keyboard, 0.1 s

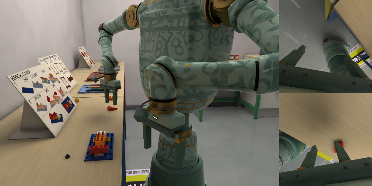R -156 342 1082, 0 100 0, -77 0 64, 49. L 55 303 502, 0 100 0, -59 0 80, 110. Base. Camera 410, 0 26 96, 100 2 0

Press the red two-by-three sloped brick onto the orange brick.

R> f3 w15 e2
